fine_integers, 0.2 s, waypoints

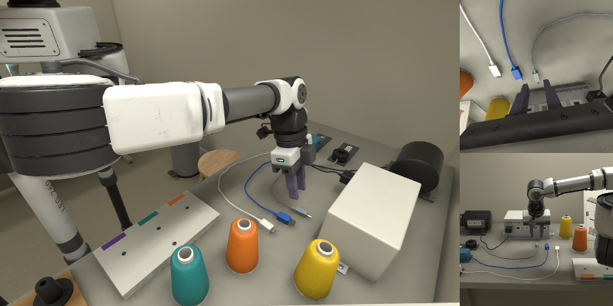R 667 -203 70, 19 -22 -96, 75 66 0, 30. Base. Camera 435 -561 436, 16 81 -56, 98 -18 1
66676,-20339,7033,11752,26137,-1766,2956,0,0,0

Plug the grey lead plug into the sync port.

67093,-20747,5133,11868,26090,-1784,2956,19,-15,-4
